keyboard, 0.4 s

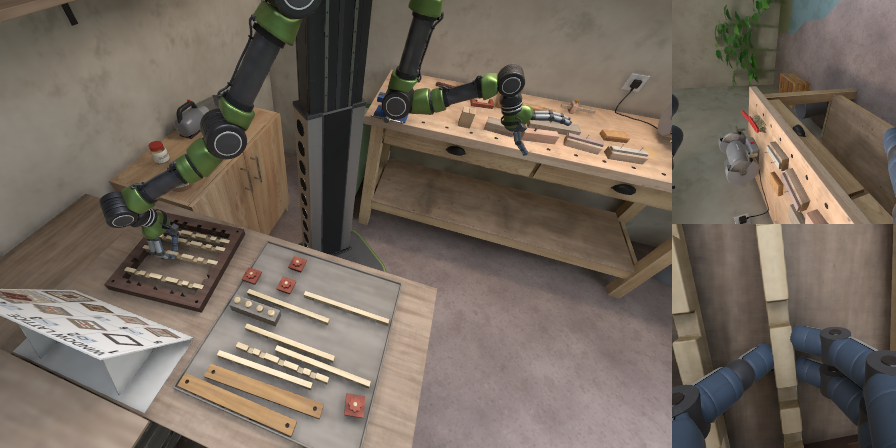R -503 852 606, 14 97 -18, -24 -14 -96, 8, tips 0 -13 145, 12 12 145, -12 12 146. L 711 565 904, 87 42 -27, -40 91 12, 126, tips 0 75 145, 12 -74 147, -12 -74 147. Base. Camera 882, 3 75 66, 100 -4 0

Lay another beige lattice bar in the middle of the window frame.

R> z7 thumb 0 -19 6 index 0 17 6 middle 0 17 5
